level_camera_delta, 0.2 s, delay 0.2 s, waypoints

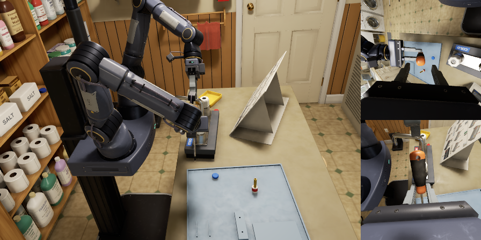R -13 645 873, 6 71 70, 100 0 -9, 26. L -5 553 964, -6 75 -66, 7 66 75, 56. Base. Camera 867, -6 57 82, 100 10 0

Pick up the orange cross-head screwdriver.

R500500500500500500475 L499514488 B500501500
